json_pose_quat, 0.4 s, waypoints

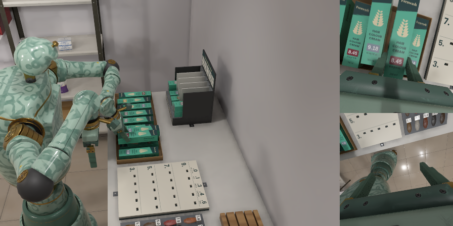R 302 -280 306, 0 0 -100, 0 -100 0, 110. L 410 73 71, 42 1 -91, 4 -100 0, 44. Base. Camera 439 -1199 1140, 11 80 -60, 99 -13 1
{"right": {"position": [0.302, -0.280, 0.306], "rotation": [0.000, 1.000, 0.000, -0.002], "gripper": 0.110}, "left": {"position": [0.410, 0.073, 0.071], "rotation": [0.003, -0.976, -0.018, -0.215], "gripper": 0.044}, "base": [0.000, 0.000, 0.000]}

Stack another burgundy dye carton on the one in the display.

{"right": {"position": [0.301, -0.280, 0.306], "rotation": [0.000, 1.000, 0.001, 0.000]}, "left": {"position": [0.426, 0.121, 0.101], "rotation": [0.002, -0.976, -0.018, -0.217], "gripper": 0.034}}
